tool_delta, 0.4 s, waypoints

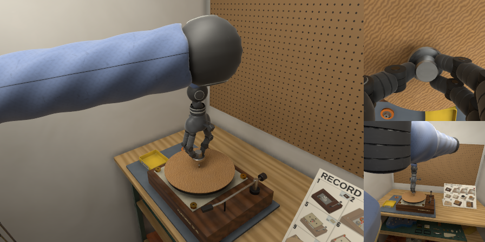R 40 588 843, 0 100 0, -82 0 -57, 20, tips 0 -22 176, 15 23 178, -15 18 177. Base. Camera 796, -2 47 88, 100 5 0

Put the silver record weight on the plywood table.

R354469500500500500485t500515494i500484494m500491497 B500500500
